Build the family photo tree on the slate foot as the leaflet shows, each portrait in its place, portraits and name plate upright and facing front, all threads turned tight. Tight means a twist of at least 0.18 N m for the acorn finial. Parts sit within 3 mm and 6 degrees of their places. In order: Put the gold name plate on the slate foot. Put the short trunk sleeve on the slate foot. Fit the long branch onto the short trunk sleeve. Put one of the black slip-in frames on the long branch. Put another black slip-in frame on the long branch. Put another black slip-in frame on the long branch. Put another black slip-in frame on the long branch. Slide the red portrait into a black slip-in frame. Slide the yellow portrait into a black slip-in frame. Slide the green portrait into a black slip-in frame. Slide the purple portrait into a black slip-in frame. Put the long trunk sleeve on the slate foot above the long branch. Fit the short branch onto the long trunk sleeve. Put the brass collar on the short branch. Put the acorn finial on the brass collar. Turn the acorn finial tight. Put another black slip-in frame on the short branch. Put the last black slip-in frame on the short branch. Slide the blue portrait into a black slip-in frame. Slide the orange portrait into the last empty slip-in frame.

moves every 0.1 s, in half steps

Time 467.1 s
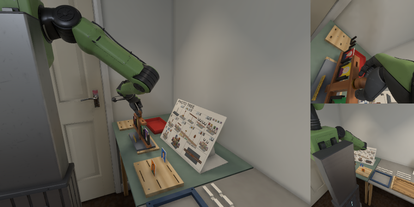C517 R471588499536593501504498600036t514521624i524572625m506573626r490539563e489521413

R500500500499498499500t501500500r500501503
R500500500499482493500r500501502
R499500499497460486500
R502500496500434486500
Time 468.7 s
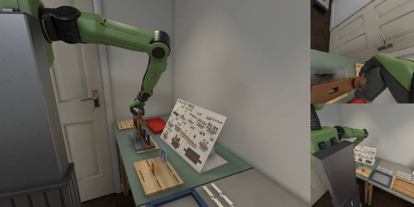C517 R472588499520587544408500540036t515521624i524572625m507573626r490540566e504490425

hold
R500500500t500504500i500497500m500495499
R500500500499500501500t500505500i500496500m500494499
R500498500496500501500t500505500i500496500m500495500
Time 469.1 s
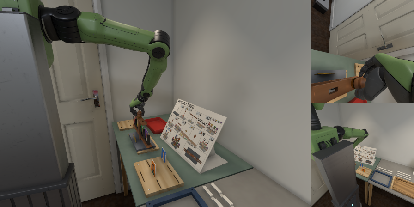C517 R472587499519588544408500540030t515524624i524570625m507569625r490540566e504490425

Rt500504500i500496500m500496500
Rt500504500i500496500m500495500
Rt500499500i500496500m499500500
R500500500499502501500i500496501m500501500
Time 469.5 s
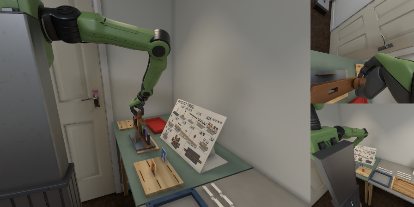C517 R472587499519588543408500540025t515526625i524565625m506567626r490540566e504489426

R500500503494516503500t500504499i500499500m500497499
R498500504490534504500t501511498i499497499m500494498r500500498
R497502506490554507500t501517496i499494497m500491497r500500497
R496500504494568506500t502518495i499492497m499491497r500500497
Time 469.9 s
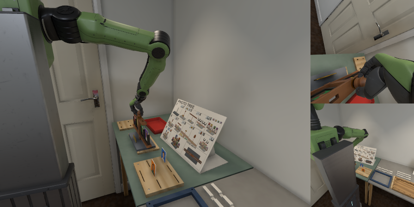C517 R472588499526591530425500566021t514529624i524564625m507565625r490540564e504490425

R496498504501574499500m499491497r500500497
R496500504506576492500r500500497
R496500504504578493500r500500497
R497498506500576500500r500501497
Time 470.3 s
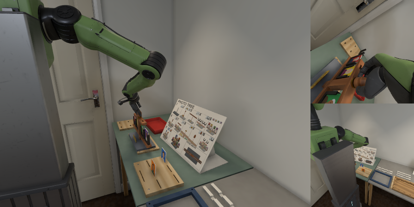C517 R472587499542590512472500596020t515530624i524565625m506566626r490540560e497509414

R498498507498576507500
R500498508498576513500i498491498m500490496r500501497
R504496507501576516500
R506496506505576517500
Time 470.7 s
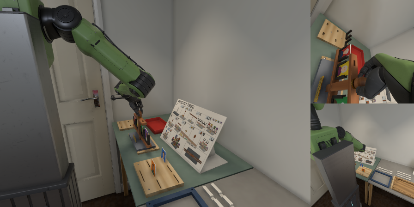C517 R471587499533594491527500596020t514530624i524565625m505565625r490541557e485527415

R507496504508574517500r500501499
R506496503510574516500
R507496502511576514500
R506496500512576513500
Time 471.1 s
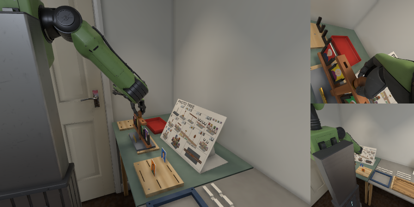C517 R471587499513598485574501568020t514530624i524565626m505565625r490542556e477534420

R507496499515574510500
R506498497518574507500
R504498499517564506500
R503496497514552503500
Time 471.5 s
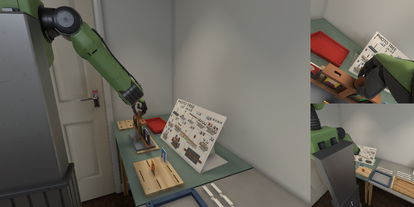C517 R472588499501600493597500524020t514530624i524565626m505565625r490542556e472538426

R503496497510538502500
R501498499507526499500
R501498499504514499500
hold
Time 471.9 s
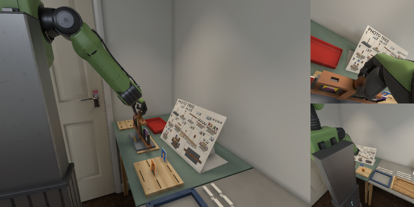C517 R472587499500600497600500507020t515529624i524565626m505564625r490542556e470539428

hold
Rt502512497i499493498m500494498r500501500
Rt501504499i500498499m500498499r500501500
Rt500499500i500501500m500501500r500499500
R500498500500500500500t500498500i500503500m500503500r500499500
Rt500498500i500504500m500504500
Rt500497500i500504500m500504500
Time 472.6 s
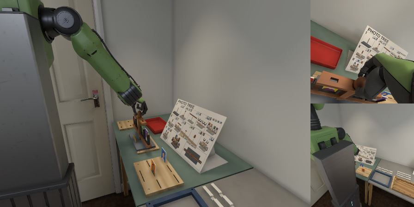C517 R472587499500600497600500508026t515526624i524568625m505567625r490542556e470539428

Rt500495500i500505500m500505500r500499504
Rm501504500r500498506
Rr500499507
Rr500500506
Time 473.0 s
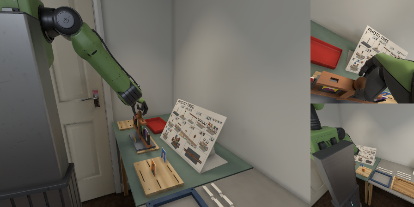C517 R472587499500600497600500508036t515521624i524573626m506572625r490540562e470539428

R500500500500496500500r500500504
R500502500494480500500
R499502501490462498500i500499500
R499500501485440495500
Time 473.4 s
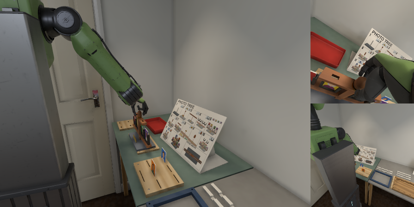C517 R472587499501600494598500522036t515521624i524573626m506572625r490540566e472538426

R497500503480422491500
R496500501480414488500
R493502501483414485500
R494502500486414483500
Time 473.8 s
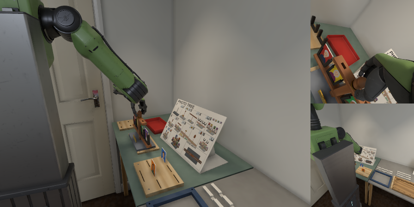C517 R472587499514598485574500568036t515521624i524572625m506572625r490540566e478534420

R493502498488414481500
R492502497492414480500
R493502496496414482500
R496502493500414483500
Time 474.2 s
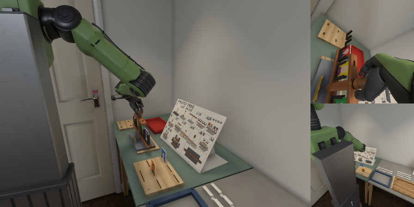C517 R472587500538593496510500599036t515521624i524572625m506572625r490540566e487524414

R497502491500414486500
R503502492502414493500
R504502493499412501500
R502502496496412504500
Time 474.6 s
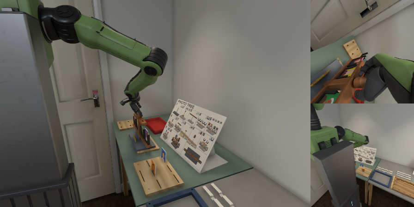C517 R472588499538590523448500586036t515521624i524572625m506572625r490540566e500502417

R503500497496414504500
R504500496503426500500
R504500496511440495500
R503500494513458493500
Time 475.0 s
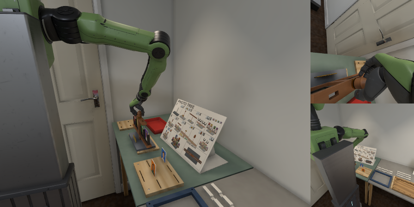C517 R471588499521589541411500546036t515521624i524572625m506572625r490540566e504490425

R503498494511472495500
R501500499507486496500
R500500500
hold
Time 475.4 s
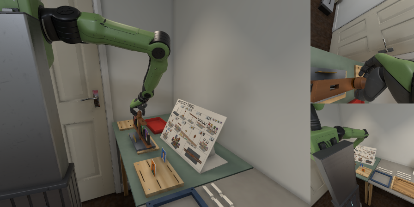C517 R472588499518586549406500534036t515521624i524572625m506572625r490540566e504490425

hold
hold
R499498499499500501500t500505500i500495500m500495500
R500498500497500503500
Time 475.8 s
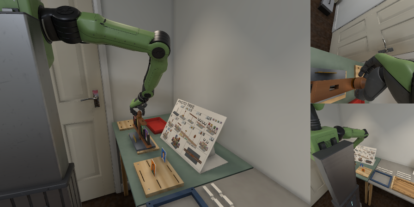C517 R472588499517586548406500534031t515523624i524569626m506570625r490540566e504490425

R501498499t500505500i500494500m500495500
Rt500505500i500494500m500495500
Ri500494500m500495500
R500500500499502499500t500502499i499498499m500499499
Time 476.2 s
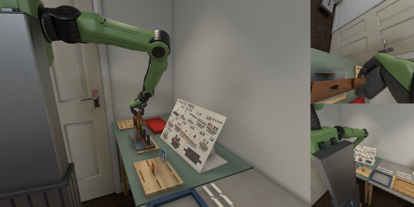C517 R472587498517586547406500534024t515526625i525565626m506566626r490540566e504489426

R500500503493514501500t501509497i499496498m500496498r500500499
R498500504487530507500t502516496i498493498m500493497r500500497
R497500506486550508500t502517495i498491497m499492497
R497498506487564507500m499492497r500500497
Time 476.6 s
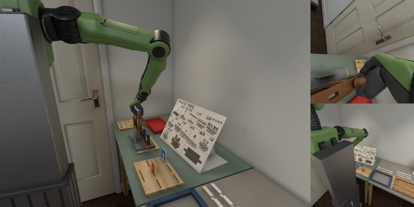C517 R472588499524591534419500558022t515528624i524565625m506566625r490540563e504489426

R496498504496570504500i499491497r500500497
R496498504503570497500m500492497
R497498503506570494500r500500497
R498500504504572493500
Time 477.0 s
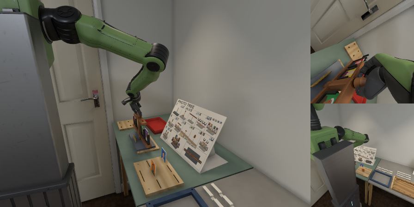C517 R472587499538591518458500591021t515529624i525565625m506566625r490540559e500502417

R497500506501572499500t501515496i498490497r500501497
R498498507498570504500
R501498507498570510500
R503498506500572514500r500501499
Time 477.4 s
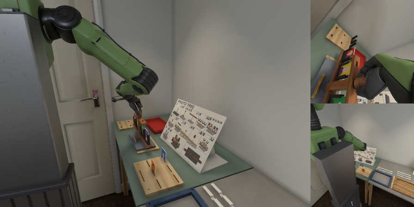C517 R471588499538593496510500600021t514529624i524565625m506566625r490541557e488523413

R506496503504570516500
R506496503505570517500
R507498502507570516500
R506496500508570514500
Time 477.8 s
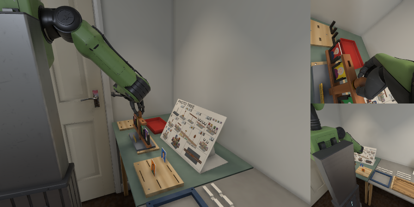C517 R471588500521597485558500582021t514529624i524564625m506566625r490542556e480532418

R507496499511570512500
R506498497514568512500
R506498497514568509500
R504498496515568507500
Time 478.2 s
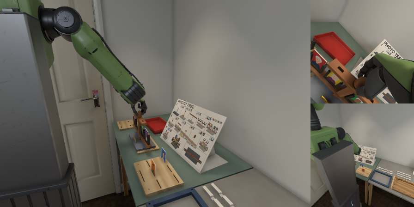C517 R472588500505599488591500543021t515529624i524564625m506565625r490542556e474536424

R504498496514560506500
R502498496511548503500
R502498496510536502500
R502498496507524502500
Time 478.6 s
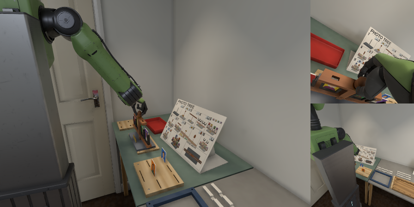C517 R472588500500600496599500511021t515529624i524564625m506565624r490542556e471539428

R502498496503512500500
R500498497
R500498497500500500500
hold
Rt501512497i499494499m500495499r500501499
Rt500504499i499498499m500498499r500501500
Rt500499500i500501500m500501500r500499500
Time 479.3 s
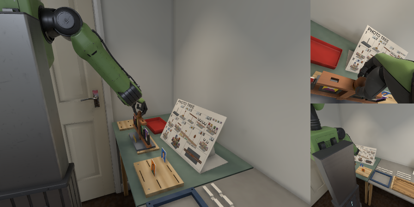C517 R472587499500600497600500507022t515528624i524565625m506565625r490543556e470539428

Rt500498500i500502500m500502500r500499501
Rt500497500i500503500m500503500
Rt500497500i500504500m500504500
Rt500496500i500505500m500504500r500499504
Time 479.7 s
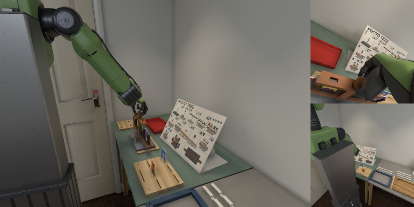C517 R472587499500600497600500507030t515524624i524569625m506569625r490542557e470539428

Rm500504500r500499505
Ri499502500r500499506
Rr500499505
R500500500500498500500
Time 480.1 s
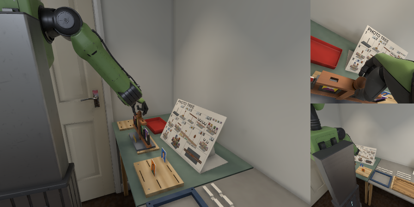C517 R472587499500600497600500508035t515522624i524572625m506572625r490540564e470539428

R500500500494482500500r500500502
R500500500489462497500
R499500501485440495500r500500501
R497500503482424493500i500501500
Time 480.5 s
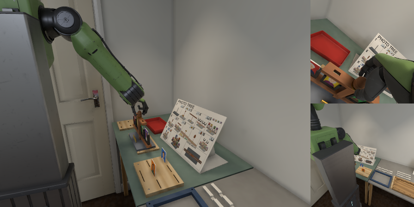C517 R472587499505599489592500540035t515522624i523572625m506572625r490540566e473537425

R496500501482416490500
R493502501485416487500
R492502500486416486500
R493502498489416483500
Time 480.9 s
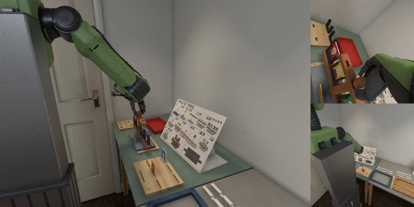C517 R472587499524596486551500586036t515522624i523573625m506572625r490540566e479532419

R494502497491416481500
R496502496495418480500
R494502494498418483500
R497502491500416486500
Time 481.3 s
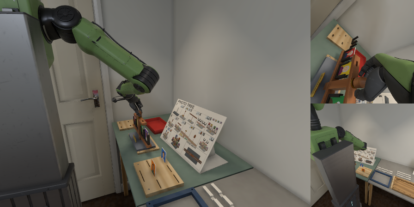C517 R472587499541591503492500600036t515522624i523573625m506572625r490540566e489522413

R500500492502414493500
R502500493499414501500
R503502497496414507500
R504502499494418508500
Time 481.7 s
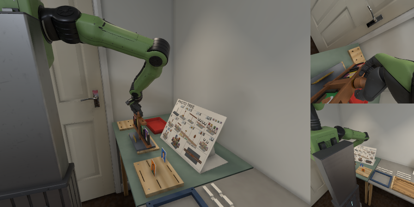C517 R472588499531591527434500575036t515522624i523573625m506572625r490540566e502497420

R504500496499428501500
R503498494506442497500
R503498494510458496500
R503498494510472496500
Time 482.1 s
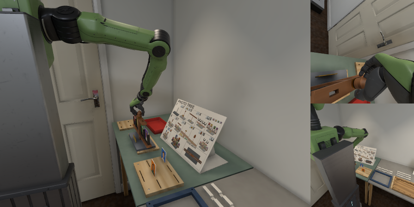C517 R472588498520589541410500544036t515522624i523573625m506572625r490540566e504489426

R501500499506486497500
hold
hold
hold
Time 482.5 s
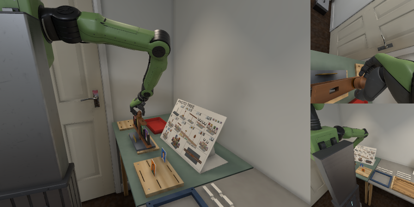C517 R472588498519588543408500540036t515522624i523573625m506572625r490540566e504489426

hold
R497500500500504500500t500504500i500496500m500497500
R499502501500506500500t500505500m500496500
R499502501500506500500i500496500
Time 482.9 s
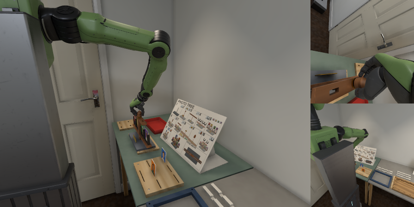C517 R472588499520588543410500543029t515525624i523569625m506569625r490540566e504490425

Rt500504500i500496500m500496500
Rt500504500i500496500m500496500
R499500501499502499500t500501500i500496500m500496500
R497500503494518503500t500499500i500495500m500501500
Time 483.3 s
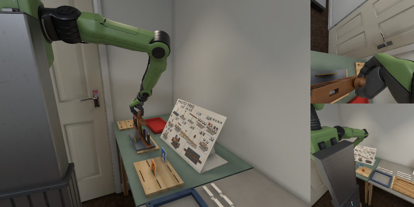C517 R472588499521589541411500545024t515527625i524565625m506567625r490540566e504490425

R498500504491536505500t500504499i500499500m500499500
R497500506493558504500t501512497i500497499m500496499r500500498
R497498506499576501500t501515496i499496498m500494498r500500497
R496498501501584499500t501511497m500496498r500500497
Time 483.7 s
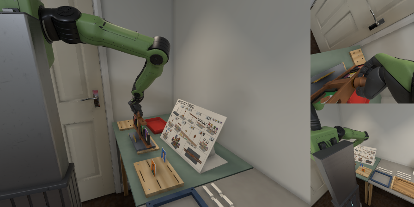C517 R472588499534591525441500580021t515529624i524566625m506565625r490540564e502496421

R494498503504584496500t502512497i499494498r500500497
R494498506500584500500t502512497i499492498m500494498r500500497
R496498507498582507500t502513497i498491498m500493498r500500497
R497496508500582514500t502514496i498490497m500492497r500500497
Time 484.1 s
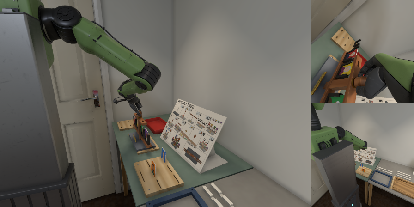C517 R472588499540592501498500600021t514530624i524566625m506566625r490540560e491519413

R500496508501582518500r500501497
R503496506504582518500
R504494504507582519500t504515496r500501498
R506494503511582517500
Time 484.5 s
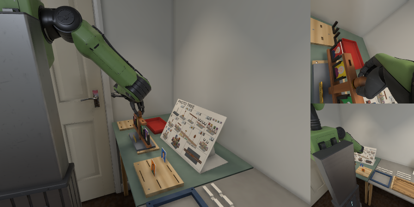C517 R472588499524596486549500587021t514530624i524565625m507565625r490541557e480531418

R504496502515582516500
R504496502517582515500m499494498r500502499
R503496500518580510500
R503496500518570507500
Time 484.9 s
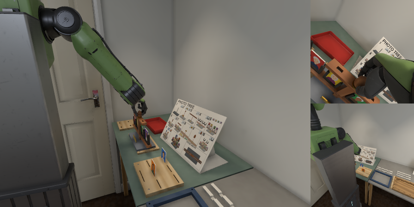C517 R472588499504599490592500538020t515530624i524565625m506565624r490543556e474537424

R503496500515556505500
R501496499513542502500
R501496499510528502500
R503496500506514500500
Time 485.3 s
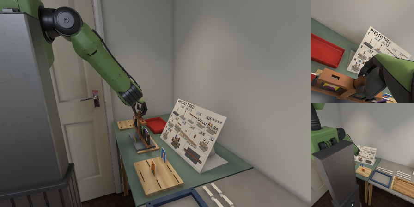C517 R472588499500600497599500513020t515530624i524565625m506564624r490543556e471539427

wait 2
Rt503512496i499493498m500497499
Rt501504499i500498500m500499500
Rt500499500i500501500m500501500
Rt500498500i500502500m500502500
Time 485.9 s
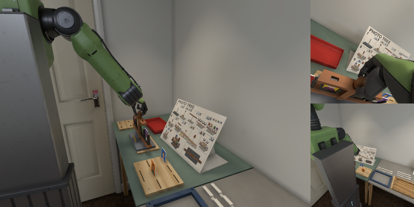C517 R472588499500600498599500511024t515527625i524566625m506565624r490543556e471539427

Rt500498500i500504500m500504500
Rt500497500i500505500m500505500
Rt500495500m500505500r500498504
Rr500497506
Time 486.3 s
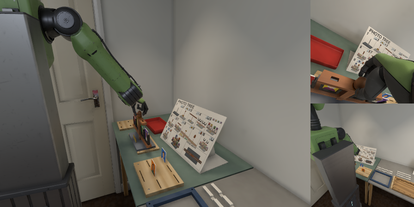C517 R472588499500600498599500511033t514523625i524571625m506571624r490542558e471539427

R499500499i500501500m501502501r500498507
Ri500501500r500499506
R499500499500498500500t501500500
R499500501494482500500r500500502
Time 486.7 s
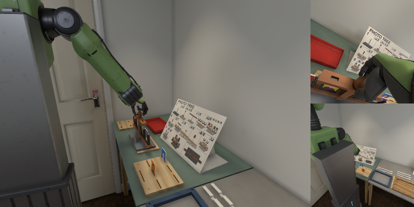C517 R472588499500600497599500513036t515521624i524572625m507572625r490540565e471539427

R500498503486462497500r500500501
R500498503482440495500r500500501
R497500503480424491500
R496500501482416490500
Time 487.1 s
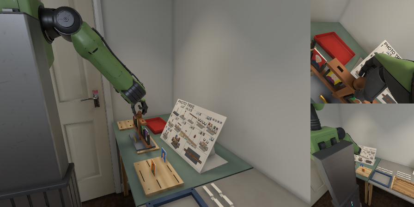C517 R472587499508599487586500550036t515521624i524572625m507572625r490540566e475536424

R493500501483416485500
R492502500485416484500
R493502498489416483500
R493502496493414481500
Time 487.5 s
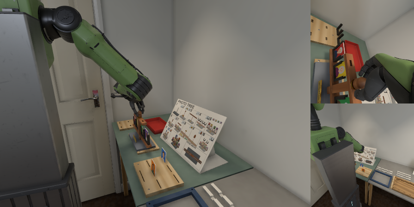C517 R472587500528595487541500591036t515521624i524572625m507572625r490540566e482530417

R494502494495414480500
R496502493499414482500
R499502493502414487500
R502500493502414496500
